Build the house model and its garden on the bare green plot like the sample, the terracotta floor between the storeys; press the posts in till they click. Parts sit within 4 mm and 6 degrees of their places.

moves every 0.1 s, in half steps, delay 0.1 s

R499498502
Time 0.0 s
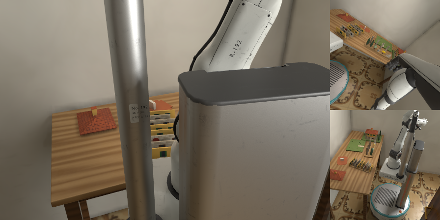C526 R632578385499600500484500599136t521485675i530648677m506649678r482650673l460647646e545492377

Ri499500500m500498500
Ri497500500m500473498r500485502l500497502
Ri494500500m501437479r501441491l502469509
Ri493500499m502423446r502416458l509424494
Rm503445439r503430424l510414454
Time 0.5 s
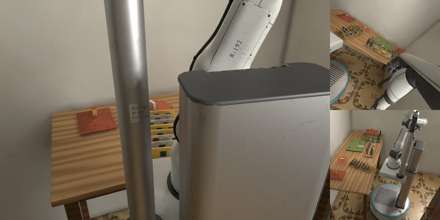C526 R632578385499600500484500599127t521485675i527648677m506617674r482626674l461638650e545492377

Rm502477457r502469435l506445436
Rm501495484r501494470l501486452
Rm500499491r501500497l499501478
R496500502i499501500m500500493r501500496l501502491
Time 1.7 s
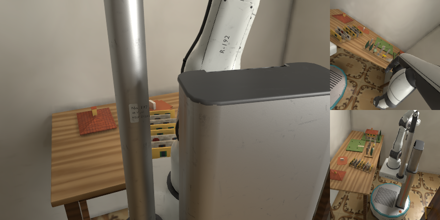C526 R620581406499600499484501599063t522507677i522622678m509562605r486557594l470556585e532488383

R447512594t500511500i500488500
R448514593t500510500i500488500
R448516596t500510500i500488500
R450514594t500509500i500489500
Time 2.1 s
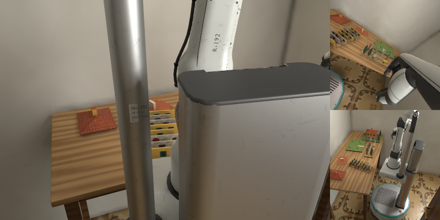C526 R609584426499600498484502599041t522521677i522607678m509562605r486557594l470556585e523487386

R447514594504500498500t500510500i500494500
R449516591t499500500i500498500
R448518593t501510498i501487497m500500498r500500498l500500498
R449520591t500502500i499498500m500500501r500500499l500499500
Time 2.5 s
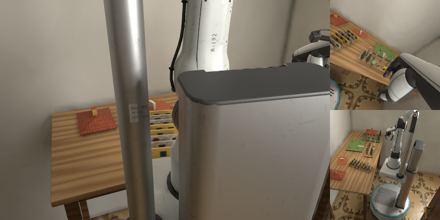C526 R598588447500600498484501599027t521532677i522598678m509562605r486557594l470556585e517487386

R450520594t500504500m500500501l500500501
R451520593t500501500i500501500l500500501
R449524591t501516497i502484496m500500497r499501497l500501498
R449526591t500501500i500501500m500501500r500500501l501500500
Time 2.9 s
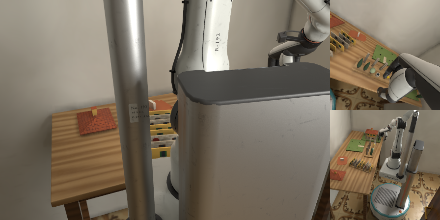C526 R587593467500600498484502599021t521535676i522595678m509561605r486557593l470555585e518487386

R451528590m500500501r500500501
R452532588
R457536579
R462542571
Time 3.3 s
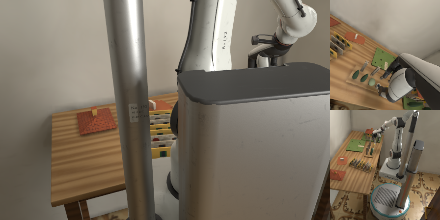C526 R577600487500600498484502599019t521537676i522595678m509562606r486557594l470555585e522487392

R473540549i499501500
R486534528
R495522512
hold
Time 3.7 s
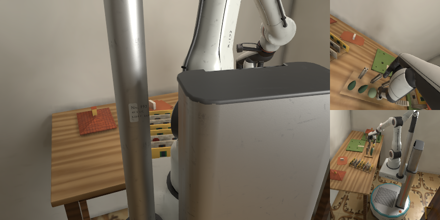C526 R571609498500600499484501599021t521537676i522595678m509562606r486557594l470555585e527489399

hold
hold
hold
B500499500
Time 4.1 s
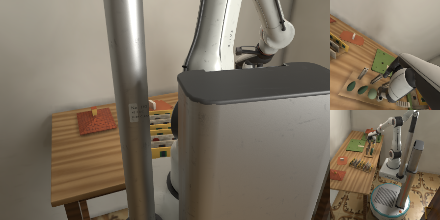C526 R570610499500600500484500599021t521536676i521595678m509562606r486557594l470555585e527489399

B499494502
B497484506
B496472510
B494461513
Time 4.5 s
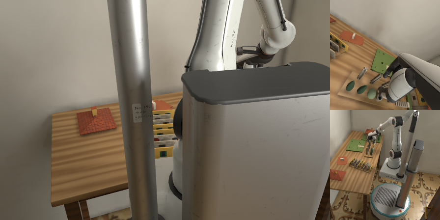C526 R572610499500600500483500599021t521536676i521595678m509562606r486557594l470555585e530489399

B493453515
B492446518
B492442520
B491437522
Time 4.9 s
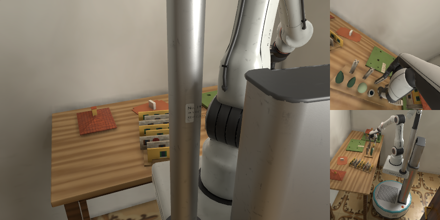C526 R586610502500600500478500598021t521536676i521595678m509562606r486557594l470555585e549489400

B491436522
B491436522
B492438521
B492442520
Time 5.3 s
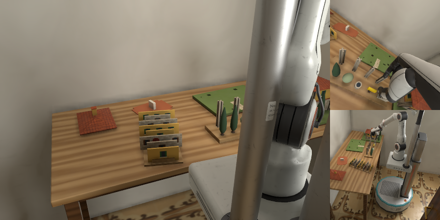C526 R606610507500600500472500596021t521536676i521595678m509562606r486557594l470555585e575489403

B492448518
B493456515
B495464513
B496474509
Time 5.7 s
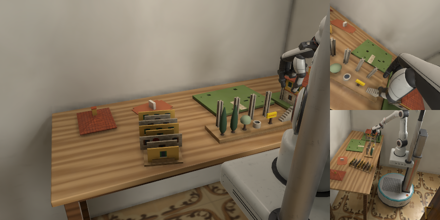C526 R622610513500600500467500594021t521536676i521595678m509562606r486557594l470555585e596489407

B498486505
hold
hold
hold
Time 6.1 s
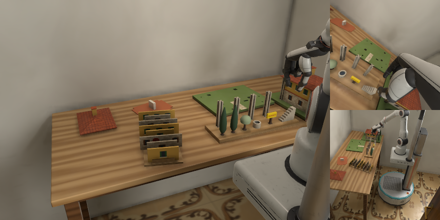C526 R626610515500600500465500594021t521536676i521595678m509562606r486557594l470555585e603489409

Ri500501500m499500500
hold
hold
hold
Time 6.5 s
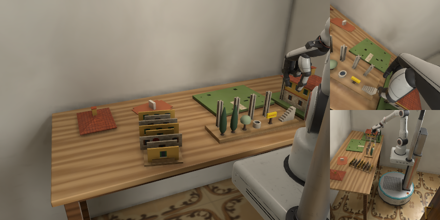C526 R626610515500600500465500594021t521536676i522596678m508562606r486557594l470555585e603489409

R505516494
R511536491500502500500i501500500
R511556491
R508564494
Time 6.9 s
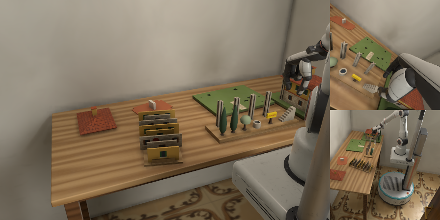C526 R628615514500600500466500594021t521536676i523596678m508562606r486557594l470555585e604489411

R504558495
R503542497
R501526498i499500500
R500516500
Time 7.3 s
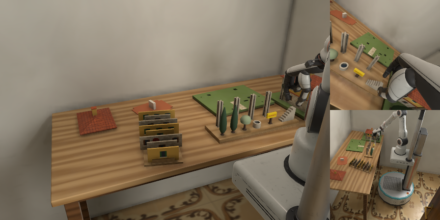C526 R629627513500600500466500594021t521536676i523596678m508562606r486557594l470555585e608491417

R498508499
R498504499
hold
hold
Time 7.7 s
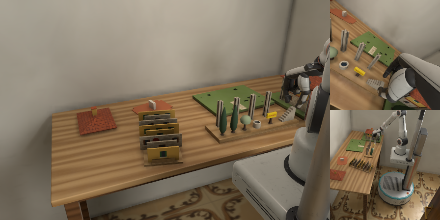C526 R628629513500600500466500594021t521536676i523596678m508562606r486557594l470555585e609492419

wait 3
R500498497
hold
Rm499500500
hold
hold
R492514501i500501500
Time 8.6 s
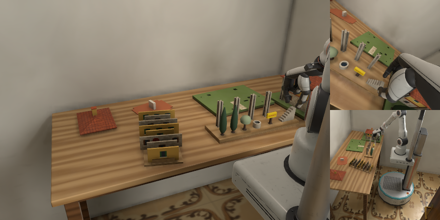C526 R629629513500600500466500594021t521536676i523596678m508562606r486557594l470555585e609492419

R486528504i501501500m499500500
R489536504
R496536502m499500500
R500532497
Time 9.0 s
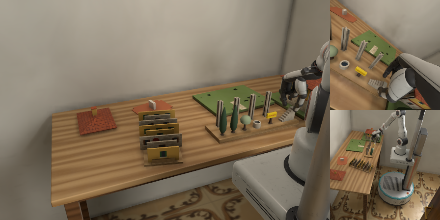C526 R627634514500600500466500594021t521536676i524596678m507562606r486557594l470555585e610494422

R500524497i501500500
R498512499
hold
hold
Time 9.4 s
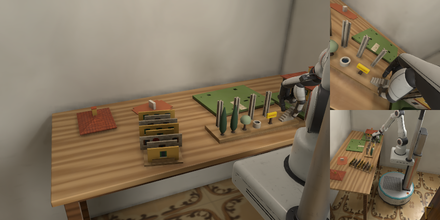C526 R627640514500600500466500594021t521536676i525596678m506562606r486557594l470555585e612495426

hold
Rt500504500i499498500
hold
Ri499498500
Rt500503501i500497500
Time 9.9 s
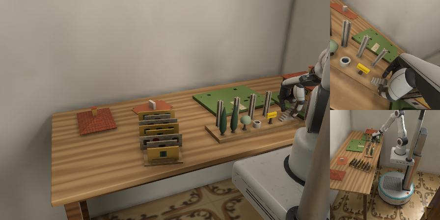C526 R627639514500600500466500594018t521539676i525595678m506562606r486557594l470555585e612495426

hold
Rt500504500i500497500m499500500
Rt500506500i500497500
Ri500497500
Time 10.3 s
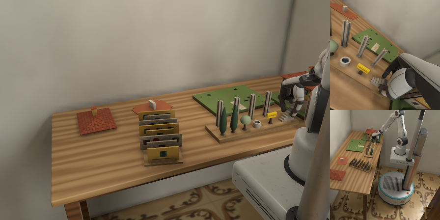C526 R627639514500600500466500594013t522542677i525593678m506561606r486557594l470555585e612495426

Rt500505500i500496500
Rt500505500i501496500m499501500
Rt500505500i501495500
Rt499501499i499499499m500501500
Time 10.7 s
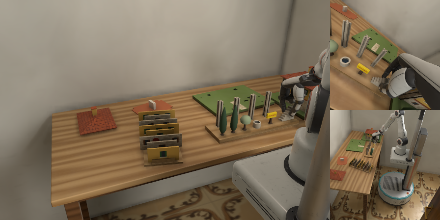C526 R627639514500600500466500594006t522548677i526590679m505561605r486557594l470555585e612495426

Rt500504498i499495498m501500499r500500499l500500499
Rt501508497i499492497m502500496r500500496l500500496
Rt501511497i499490497m502500495l501500496
Rt501510497m501500495r500500496l501501496
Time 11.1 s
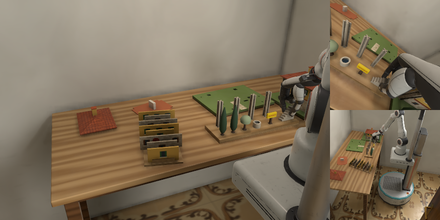C526 R627639514500600500466500594005t521549676i525588678m506562604r486557592l470555583e612495426

R501492498m501500496r500500496l501501496
R501480498m501500496r500500496
R498466499i500491498m501500496r500501496l500501497
R498454499m500500496r499501496l500501497
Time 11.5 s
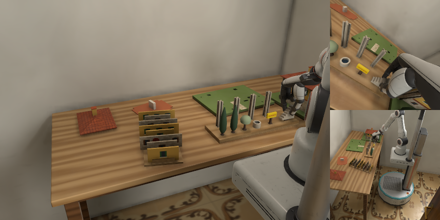C526 R627638514500600500466500594004t521550676i524588678m508562598r486557587l470556578e612495425

R497436503m501500496r499501496l500501497
R495416509499500502500m501500496r499501496l500501497
R486404519499498502500m501501496l500501497
R478408534
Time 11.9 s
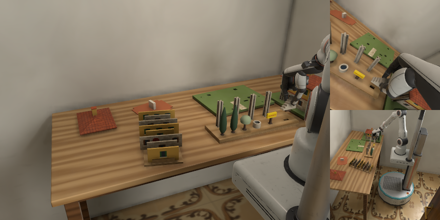C526 R626624515500600500466500594004t521550676i523588678m509562592r486558582l469558574e607491417

R467424553m500502498r500502499l500501499
R457450571499498502500
R450476581500496500500
R447500584t500509497r500502499
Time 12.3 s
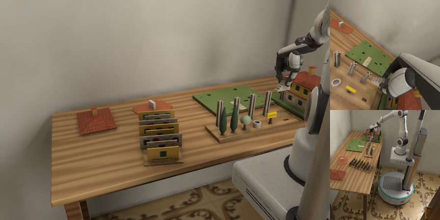C526 R619608526500600499465500594005t521550676i523588678m510564589r486560580l469559572e603490415

R446516586502498501500
R447524584502498501500
R450530581503498500500
R450538581504496501500
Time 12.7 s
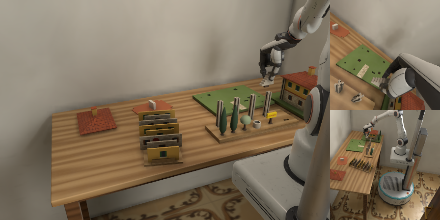C526 R608610545500600498463502593005t520550676i523588678m510564589r486561579l469559572e604495429

R455548572
R462562562
R472566544
R485564524
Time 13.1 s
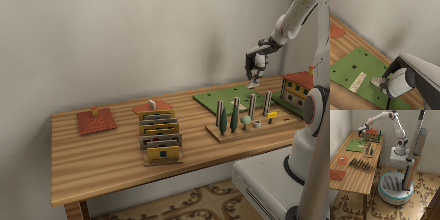C526 R598621561500600498461502592005t520550676i523588678m510564589r486561579l469559572e603504445

R495548506506500500500
R500532500
R501518498
R501508498
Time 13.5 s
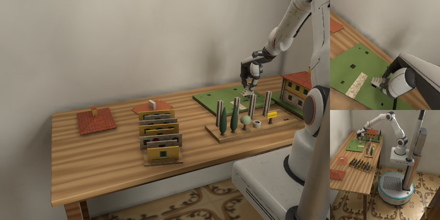C526 R596632564500600499461500592005t520550676i523588678m510564589r486561579l469559572e603510451

hold
hold
hold
hold
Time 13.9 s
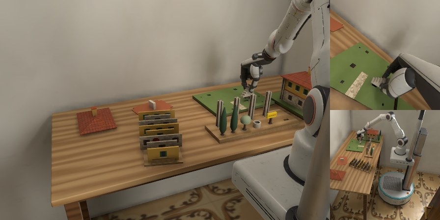C526 R596634564500600500461500592005t520550676i523588678m510564589r486561579l469559572e603510452

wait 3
R500498497502500501500
R500500494506500502500
R500500494506500502500
R500498494506500502500
